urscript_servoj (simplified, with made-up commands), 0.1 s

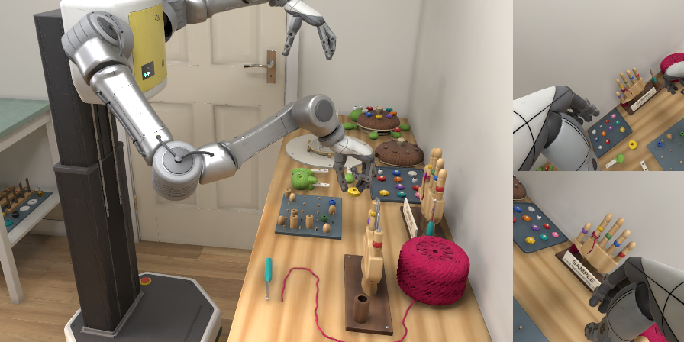R joints 41 35 -40 99 33 -72 33, 715 -164 168, 2 0 -100, 95 33 2, 22, tips 15 31 135, 26 70 136, 7 70 135, -11 43 71. L joints 85 54 -61 135 67 -99 95, 556 85 440, 0 0 -100, -100 0 0, 104, tips 9 10 133, 25 -112 135, 6 -113 135, -11 -113 131. Torso joints 816. Base. Camera 720 -1289 731, -20 88 -43, 98 22 0
right: servoj([0.7117, 0.6142, -0.6970, 1.7366, 0.5823, -1.2644, 0.5797])
right: rq_move(200)
right: set_thumb([0.015, 0.031, 0.135])
right: set_index([0.026, 0.070, 0.136])
right: set_middle([0.007, 0.070, 0.135])
right: set_ring([-0.011, 0.043, 0.071])
left: servoj([1.4893, 0.9473, -1.0567, 2.3559, 1.1663, -1.7322, 1.6569])
left: rq_move(0)
left: set_thumb([0.009, 0.010, 0.133])
left: set_index([0.025, -0.112, 0.135])
left: set_middle([0.006, -0.113, 0.135])
left: set_ring([-0.011, -0.113, 0.131])
set_torso([0.816])
set_base([0.000, 0.000, 0.0000])

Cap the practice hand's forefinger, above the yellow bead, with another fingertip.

right: servoj([0.6900, 0.5435, -0.7516, 1.7366, 0.5130, -1.2557, 0.6060])
right: set_thumb([0.015, 0.032, 0.135])
right: set_middle([0.007, 0.070, 0.136])
right: set_ring([-0.011, 0.043, 0.072])
set_base([0.000, 0.000, -0.0001])
